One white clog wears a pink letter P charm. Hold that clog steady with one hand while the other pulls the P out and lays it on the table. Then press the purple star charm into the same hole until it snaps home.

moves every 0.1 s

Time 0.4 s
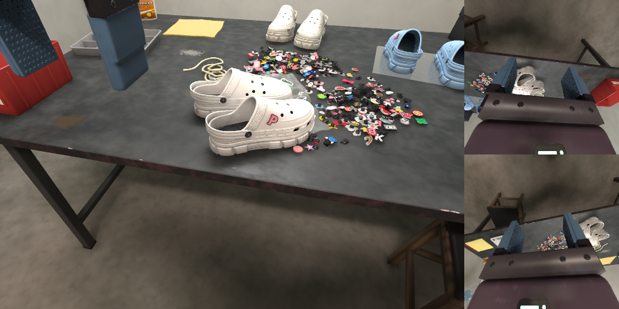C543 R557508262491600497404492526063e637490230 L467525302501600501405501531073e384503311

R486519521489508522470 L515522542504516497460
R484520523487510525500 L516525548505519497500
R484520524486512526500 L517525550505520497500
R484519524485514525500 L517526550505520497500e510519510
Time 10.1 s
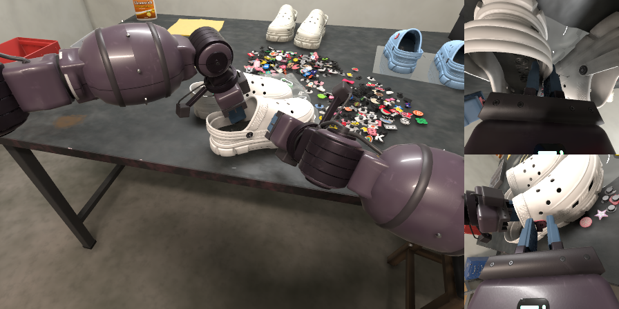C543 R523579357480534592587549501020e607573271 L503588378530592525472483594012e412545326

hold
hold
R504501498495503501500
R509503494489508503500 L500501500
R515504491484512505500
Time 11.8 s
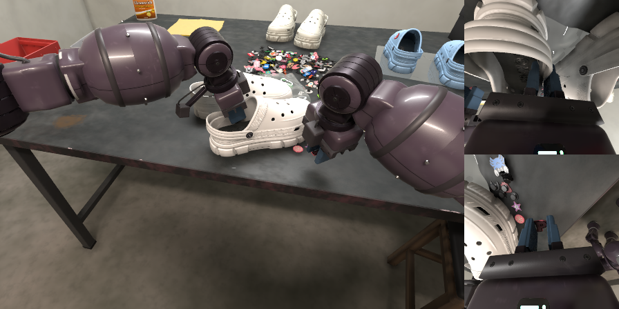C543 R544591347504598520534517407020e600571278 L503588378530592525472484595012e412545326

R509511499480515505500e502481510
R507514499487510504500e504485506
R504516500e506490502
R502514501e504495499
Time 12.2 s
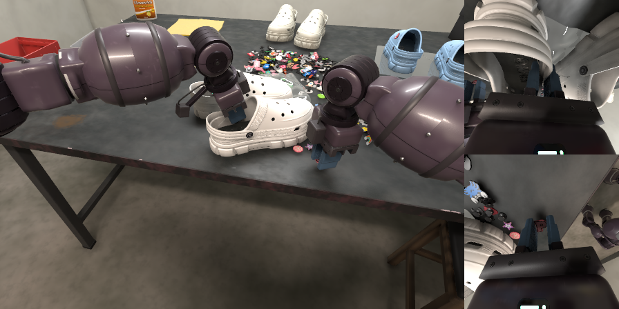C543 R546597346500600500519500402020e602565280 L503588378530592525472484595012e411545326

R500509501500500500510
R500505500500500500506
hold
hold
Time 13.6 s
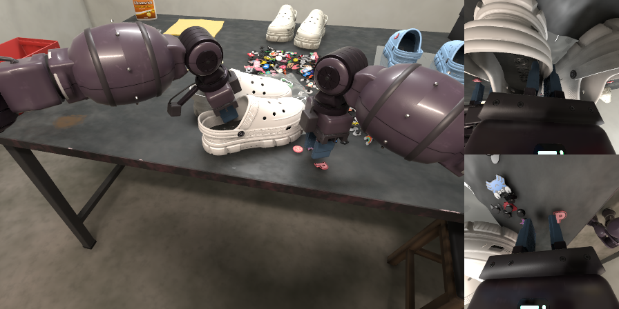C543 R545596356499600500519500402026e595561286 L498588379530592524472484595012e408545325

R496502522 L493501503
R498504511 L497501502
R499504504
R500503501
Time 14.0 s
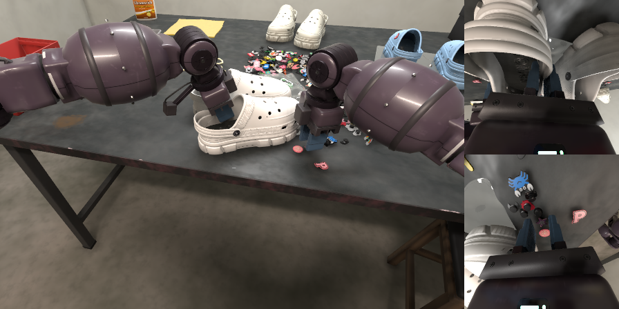C543 R544597362500600500519500402026e590560289 L496588380530592524472484595012e407545325

hold
R500501500
hold
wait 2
R500503500500500499500
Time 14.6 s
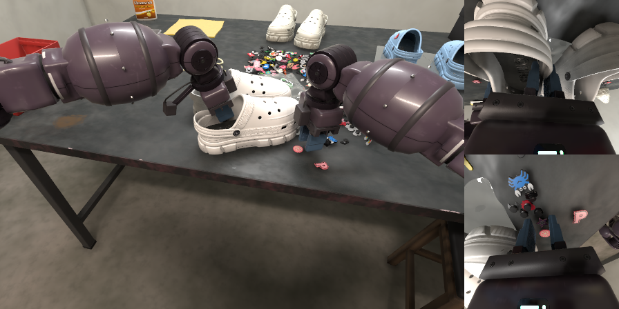C543 R544597362500600500519500402026e590560289 L496588380530592524472484595012e407545325

R500505500
R499505500
R500504500
hold
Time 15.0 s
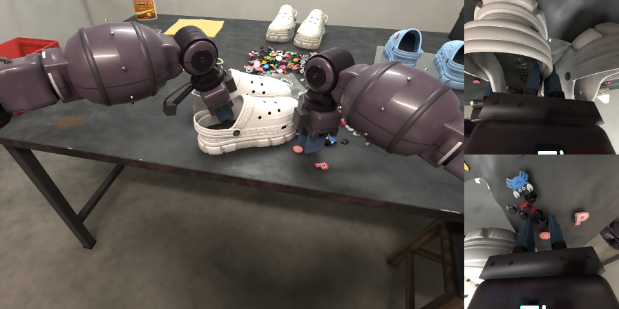C543 R543599362500600500519500402026e590561289 L496588380530592524472484595012e407545325

hold
R500502500499500500474
hold
hold
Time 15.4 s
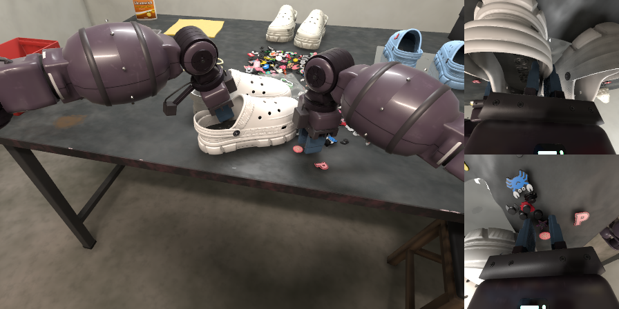C543 R543599362500600500519500402026e590561289 L496588380529592525472484595012e407545325

hold
hold
hold
hold
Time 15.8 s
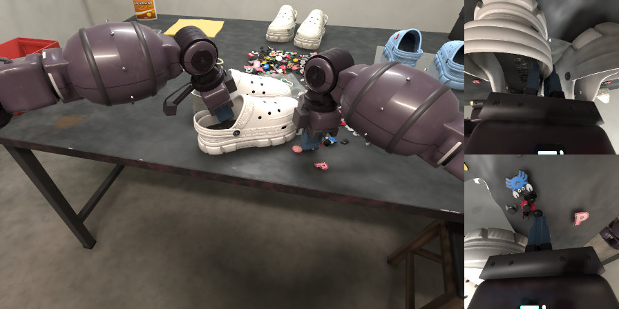C543 R543599362501600500519500402000e590561289 L496588380529592525472484595012e407545325

hold
hold
hold
R501497502500503500517
R501493504500506500500
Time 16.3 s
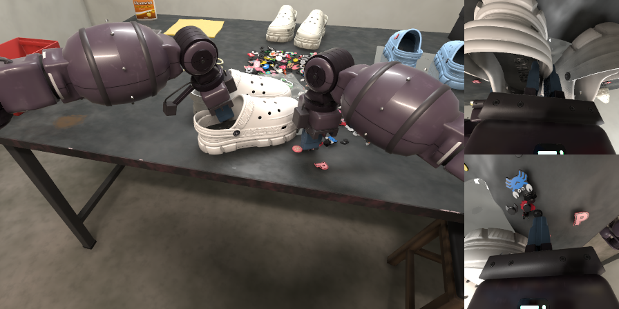C543 R544598362500600499518499402000e589560289 L496588380530592524472484595012e407545325

R502493508501510500500
R502496511501514500500
R502500512500517500500
R502501511500517500500
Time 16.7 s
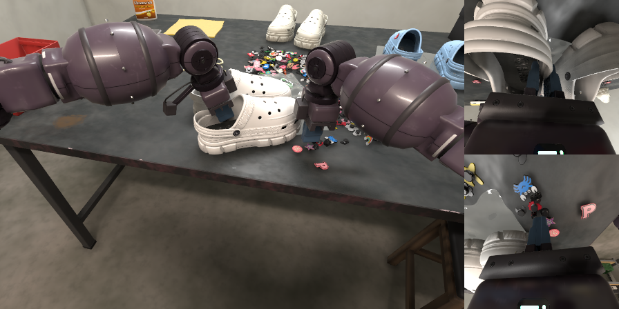C543 R544596366500600500499500400000e587559291 L496588380529592525472484595012e407545325

R502501509500514500500
R502500507500511500500
R501500506500508500500
R501500504501505500500
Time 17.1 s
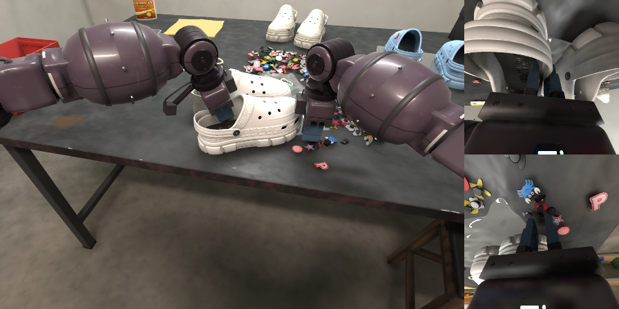C543 R545597369500600500484500401017e584559292 L496588380529592525472484595012e407545325

hold
hold
R500501500
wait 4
R500501500
R500503498
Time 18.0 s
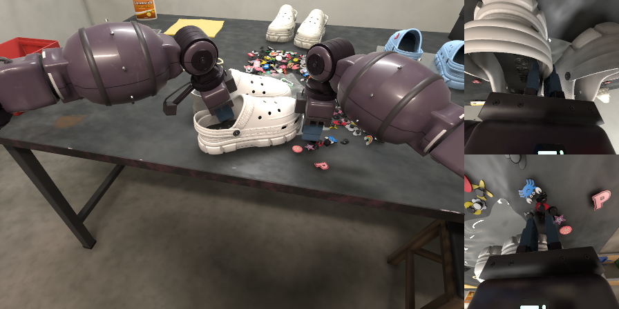C543 R545597370500600501481501402017e584559292 L496588380529592525472484595012e407545325

R500505497
R500506498
R500505500
hold
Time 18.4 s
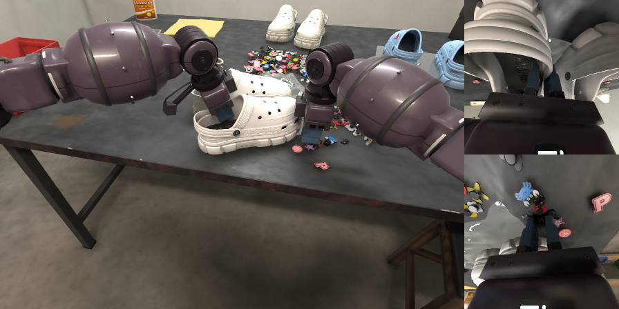C543 R545599369500600501481501402017e585560291 L496588380529592525472484595012e407545325

hold
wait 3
R500502500
hold
hold
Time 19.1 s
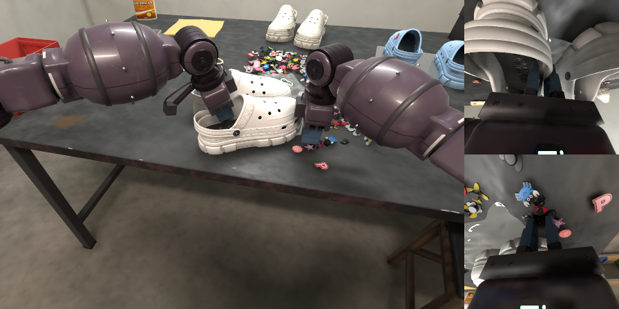C543 R545599369500600501481501402017e585560292 L496588380529592525472484595012e407545325

hold
hold
hold
hold
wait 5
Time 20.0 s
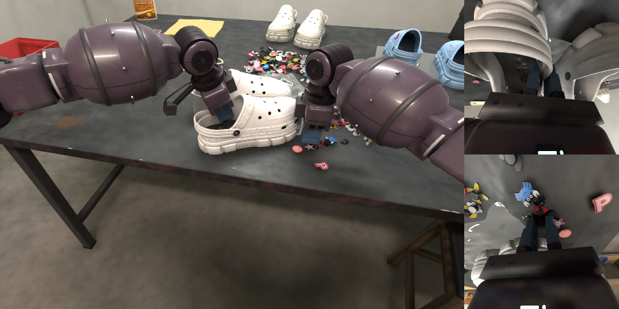C543 R545599369500600501481501402017e585560292 L496588380529592525472484595012e407545325

hold
hold
hold
hold
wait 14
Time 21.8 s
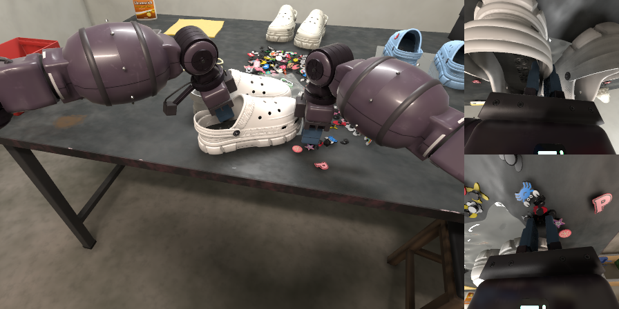C543 R545599369500600501481501402017e585560292 L496588380529592525472484595012e407545325

hold
hold
hold
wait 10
R500501499
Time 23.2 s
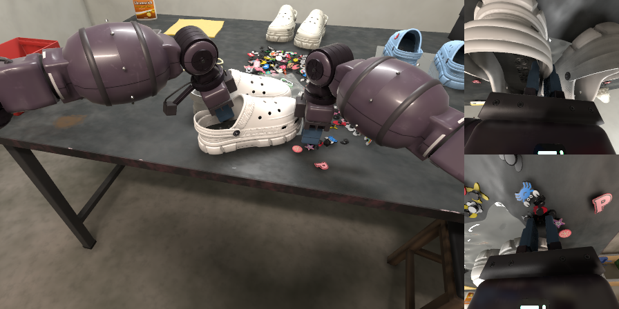C543 R545599369500600501481501402017e585560292 L496588380529592525472484595012e407545325

R499501499500500500491
hold
hold
R500501500
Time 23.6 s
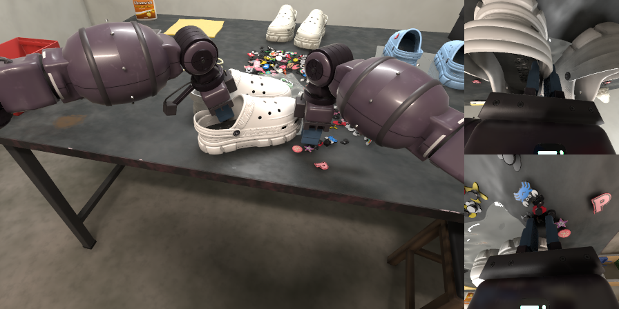C543 R545599369500600501481501402010e585560291 L496588380529592525472484595012e407545325

hold
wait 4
R499501500
R497500501
R495500501
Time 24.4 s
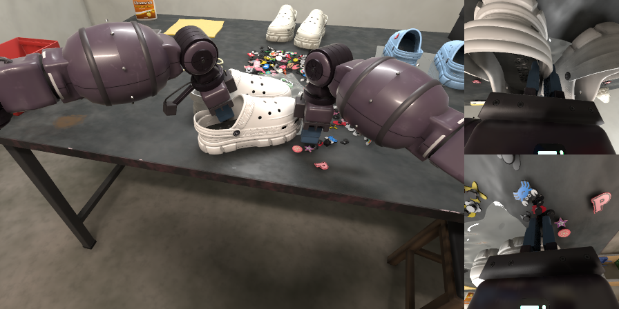C543 R544599369500600501481501402008e584560292 L496588380529592525472484595012e407545325

R495500501
R496500501
R496500501500500500508
hold
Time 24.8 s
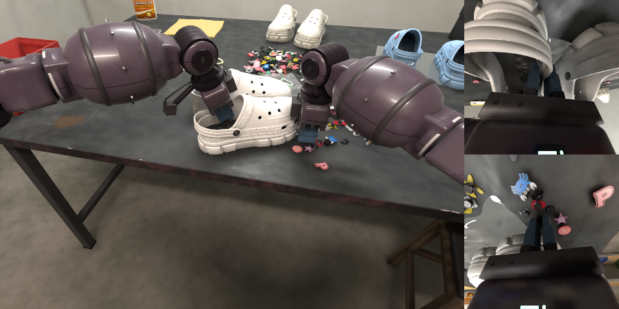C543 R543599369500600501481501402008e583560292 L496588380529592525472484595012e407545325

hold
L501501500501501500500
hold
hold
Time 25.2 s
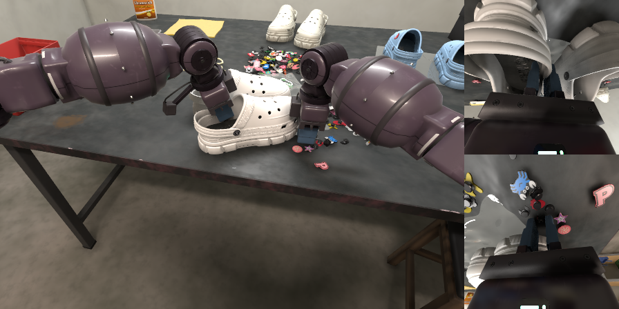C543 R543599369500600501481501402016e583560292 L496588380530592525472483595012e407545324

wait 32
L499501499
L498501499
L496502499
R500500501 L495502499
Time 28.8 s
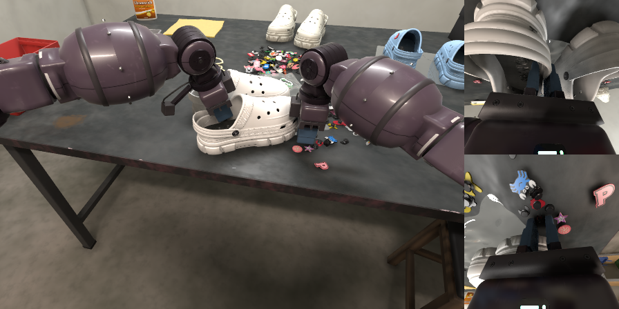C543 R542599369500600501481501402016e583560292 L495588379530592525472484595012e406545324

L495502498
R501501502 L495501499
R501501502 L496501499
R501500503
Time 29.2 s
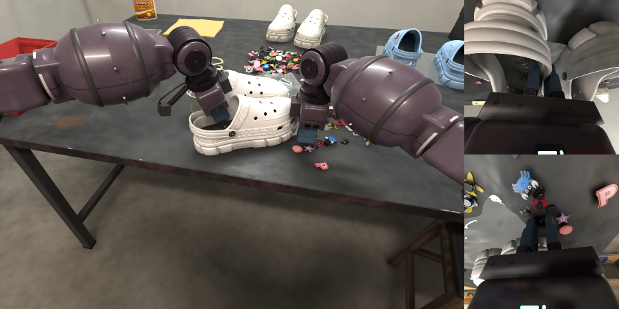C543 R543599370500600501481501402016e582560292 L493588379530592525473483595012e404545324

R501499503
R501499503 L499502500
R500499502
R500499502
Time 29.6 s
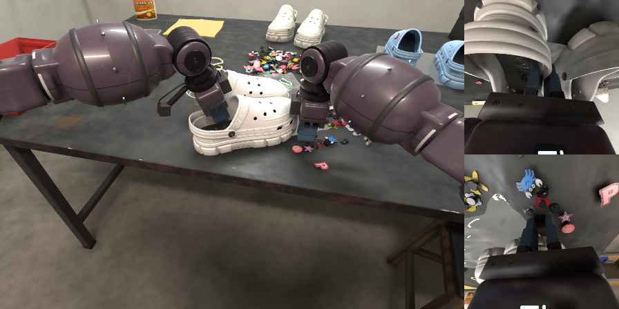C543 R543598371500600501481501402016e582559293 L493588379530592525472484595012e404545323

R500499502
R500500503
R501500503
R501500503
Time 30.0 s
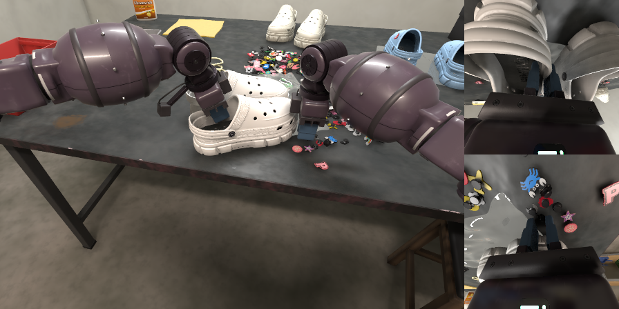C543 R543598372500600501481501402016e581558294 L493588379530592525472484595012e404545323

hold
R500499502
R500499502
R500499502
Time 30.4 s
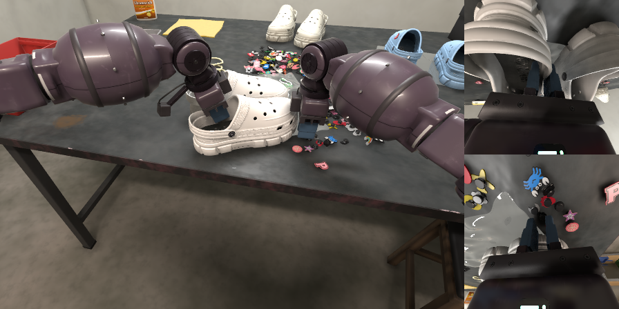C543 R543598373500600501481501402016e580558294 L493588379530592525472484595012e404545323

R500498501
R501497500
R501496499
R501496499
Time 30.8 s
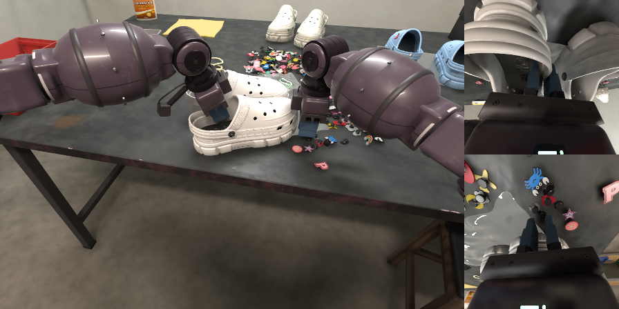C543 R544596373500600501481501402016e580557294 L493588379530592525472484595012e404545323

hold
hold
hold
R501500489500490500518
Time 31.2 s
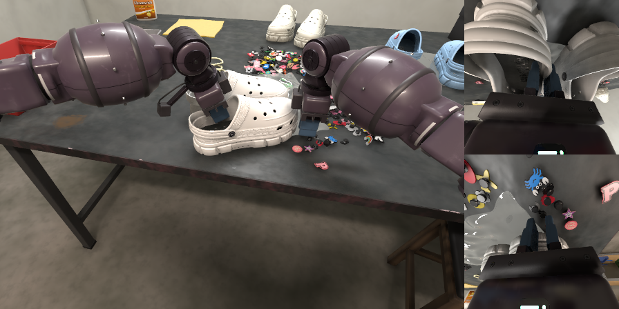C543 R544596372500600501482501402016e581557294 L493588379530592525472484595012e404545323

R502500478500480500500
R503501472500475500500e528506488
R501501475499476500500
R501503482499484501500
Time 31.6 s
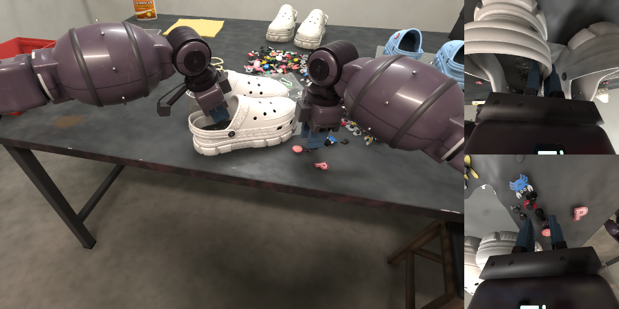C543 R544596362500600501515501401034e590559289 L493588379530592525472484595012e404545323

R501504491499492501500
R501504497
hold
R499502500
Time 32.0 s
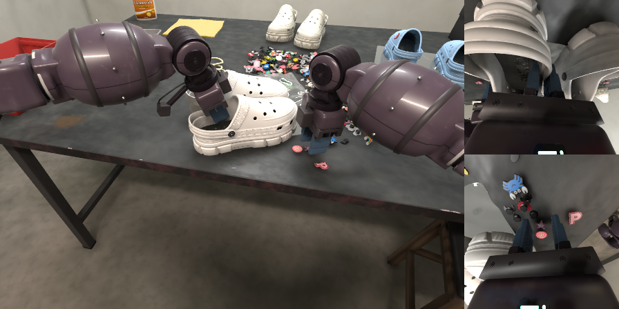C543 R544597360500600500518500402034e592560288 L493588379530592525472484595012e404545323

hold
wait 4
R501502500500500499500
R502505501
R502506501
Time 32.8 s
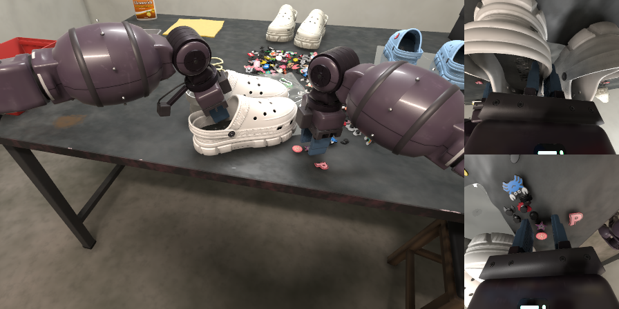C543 R545598361500600500518500402034e592561288 L493588379530592525472484595012e404545323

R501505500
hold
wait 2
R500500500500500500466
hold
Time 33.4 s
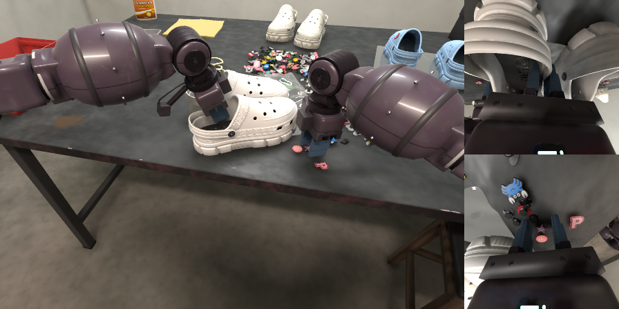C543 R545599361500600500518500402034e592561288 L493588379530592525472484595012e404545323

hold
hold
hold
hold
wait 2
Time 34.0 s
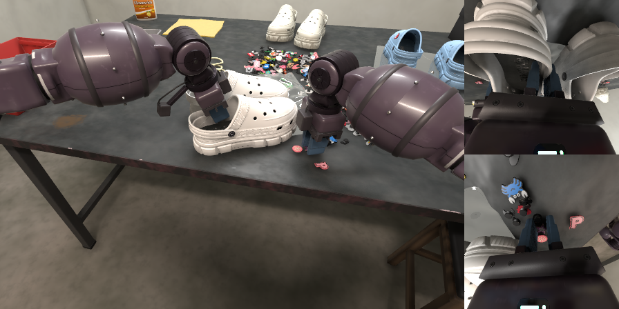C543 R545599361500600500518500402019e592561288 L493588379530592525472484595012e404545323

R499490497502498499500
R497481494505495498500
R494480493511489495500
R492487493517484492500
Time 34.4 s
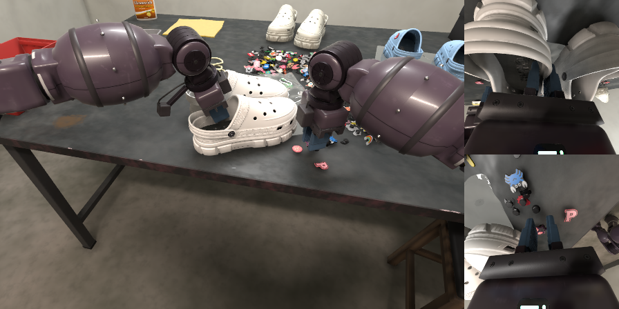C543 R544593359504600508526507404019e595559287 L493588379530592525472483595012e404545323

R490491493520480490500
R490491493520480490500 L501501500
R489491494520480491500 L505501500
R488491495520480491500 L511501500
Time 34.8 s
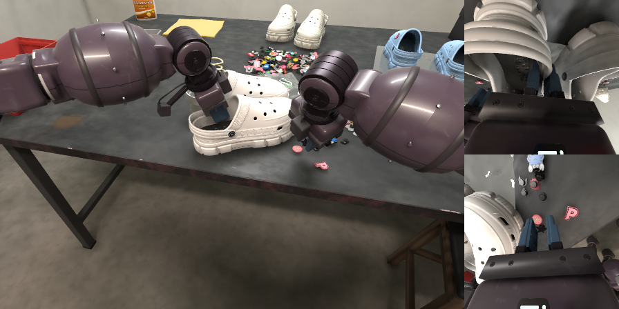C543 R540590356511593535550525417019e601558284 L493588379530592525472484595012e404545324

R487490497520479491500 L515501499
R486489499520479491500 L515501499
R486489500520480491500 L512501500
R485490502520480491500 L510501501e508498503
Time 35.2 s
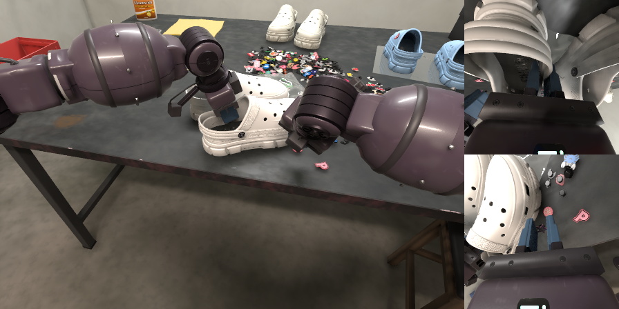C543 R534585355509578562575536445019e605557282 L499588378530592524473484595012e409546325

R483491504521480490500 L506501501
R483490505521480490500 L504501500
R483490506520480491500 L502501500
R483490506519480491500
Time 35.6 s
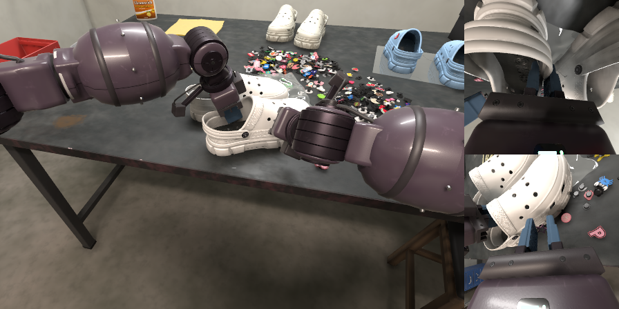C543 R527580357496553585593534484019e607556280 L501588378530592525473484595012e410545326

R485492505517483492500
R488494503513487494500
R493496502509491497500
R496497502506494498500
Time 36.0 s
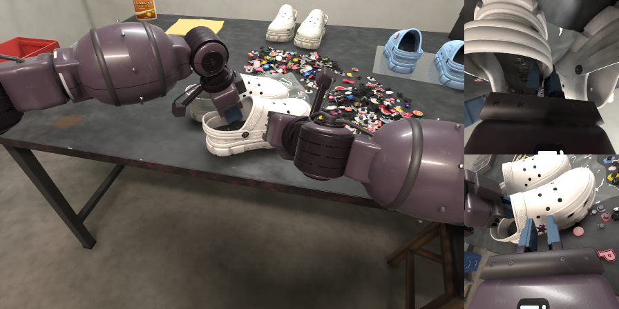C543 R522578359482536591596525508019e608556279 L501588378530592524473484595012e410545326

hold
hold
R500500500
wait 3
R498501504501499501500
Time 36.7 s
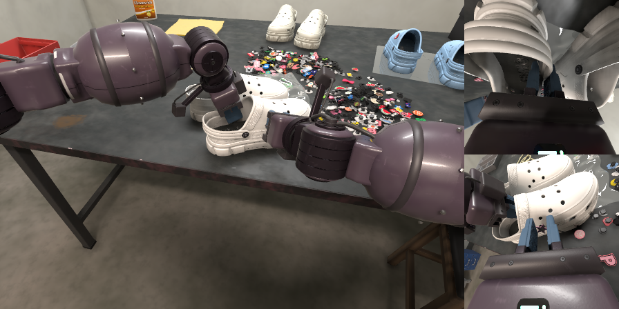C543 R521577359481534592596524511019e608556279 L501588378530592525473484595012e410545326

R497502508503499501500
R497503510
R498502509
R498502507
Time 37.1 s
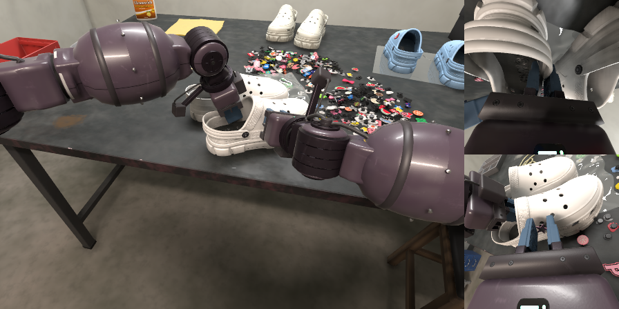C543 R520578362480532593596524513019e607558280 L501588378530592524473484595012e410545326

R498502505
R499502504
R500502504
R499502504 L501501500
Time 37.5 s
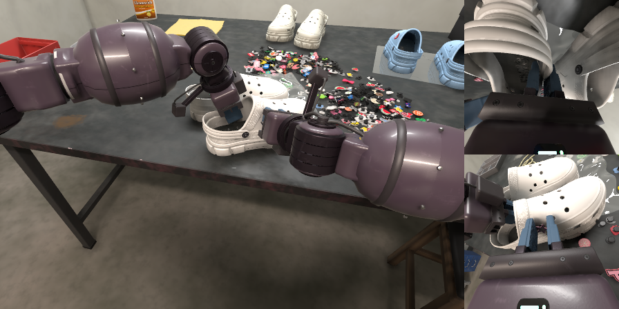C543 R520579364479532593596524513019e606558281 L501588378530592525473484595012e410545326

R499502505500499501500
R499503506 L502501499
R499503506 L503500497501502500500
R498504506 L503500496501503501500
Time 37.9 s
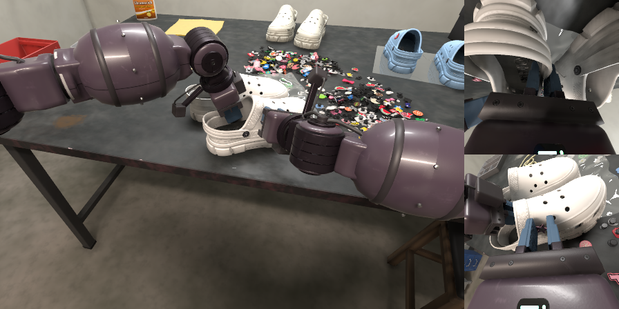C543 R520579366478531592596525514019e605558281 L500588378530592525472483594012e410545326

R498504507 L503500495
R498504507500499500500 L504501495500504500500
R497504508 L504500495
R497504507501498501500 L505500495
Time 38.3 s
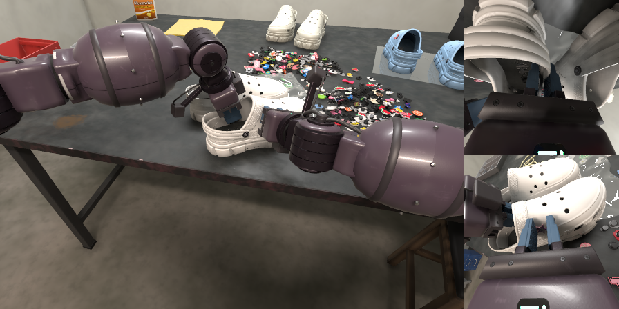C543 R519579367478531592596525515020e605558281 L500588378530592525473483595013e410545326

hold
R498504505500498501500 L506500494
R497504505500497501500
hold
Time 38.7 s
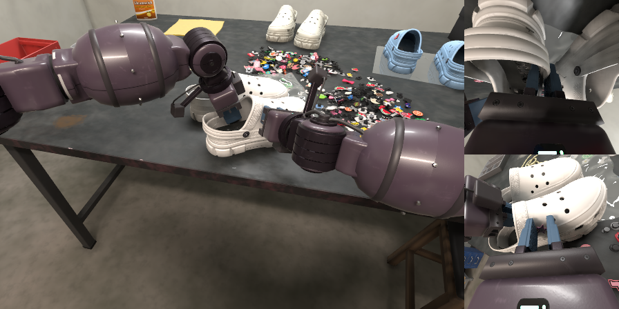C543 R519579367475531592595526517020e606558281 L500588378529592525473483595013e410545326

R498504505500498501500 L506500495
hold
R498504505500500500500
R498503503500501500500 L505500497
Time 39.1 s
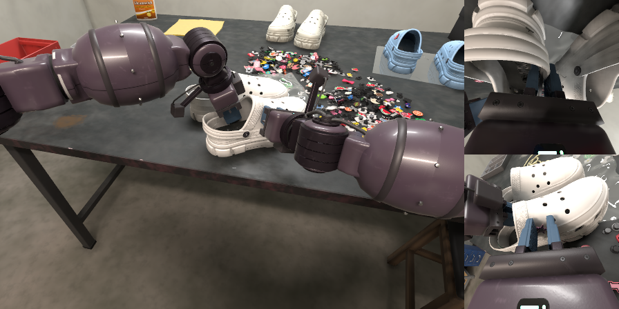C543 R519579367473530592595526519019e606558280 L500588378529592525473483595013e410545326

R499502500500502499500 L505500498500502500500
R499501498499503499500 L504500500501500500500
R499500497499503499500 L503500501
R499500498499502499500e498496503 L501500501501500500500
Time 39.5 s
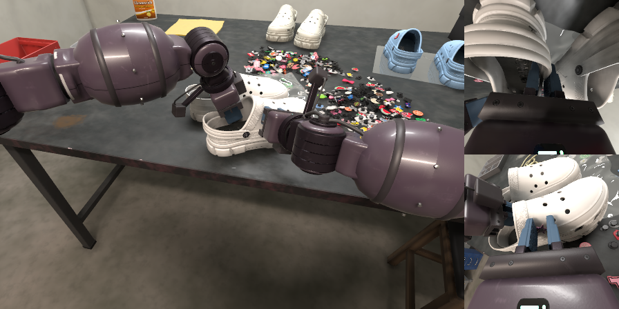C543 R520579366477531592596525515019e606558280 L501588378529592525473483595013e410545326

R499500498 L501500501
R499499498500501500500
R500499498500501500500
hold
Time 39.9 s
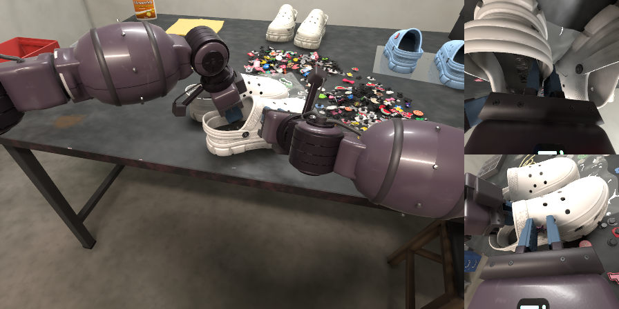C543 R520579365479531593596525513019e605558281 L501588378530592525473483595012e410545326

hold
hold
R500501500
R500501501500500500510
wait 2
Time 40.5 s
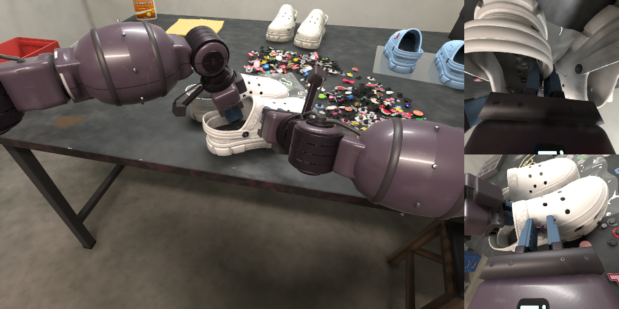C543 R519579366479531593596525513026e605558281 L501588378529592525472483595012e410545326

R500500500
R500501500 L500501500500500500522
hold
hold
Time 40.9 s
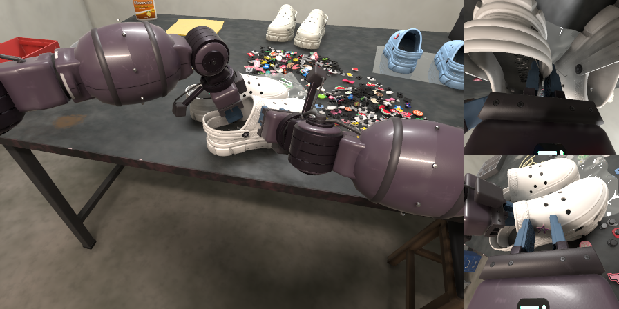C543 R519579366479531593596525513029e605558281 L501588378529592525473483595013e410545326

hold
hold
hold
R500500498
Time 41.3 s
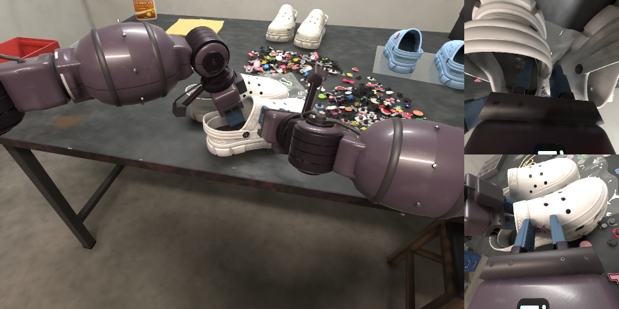C543 R519579365479531593596525513029e605558281 L501588378529592525473483595034e410545326

R503496488
R506490476 L500500499
R508480467 L498493498
R507473464 L495486496
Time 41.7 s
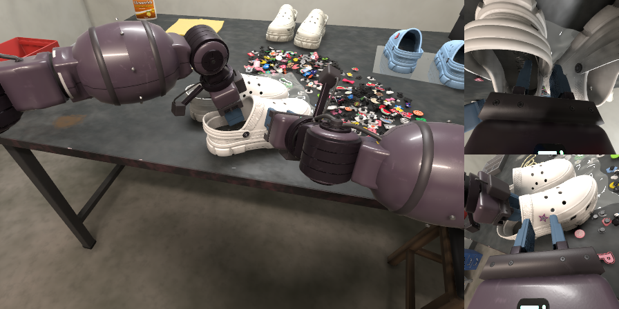C543 R522573355479531593596525513029e610556278 L500586378529592525473483595034e410545325

R507472468 L493477494
R506477475 L492471492
R504484484 L490464492
R502490490 L489461491e487478498
